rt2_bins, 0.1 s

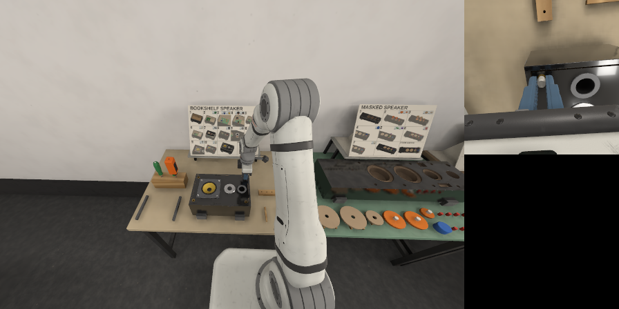R 527 99 147, 1 0 -100, -100 0 -1, 12. Base. Head 2 44. Camera 6 153 816, 71 3 -70, 4 -100 0

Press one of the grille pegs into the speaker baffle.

0 128 128 128 128 128 128 255 128 128 128 128 128
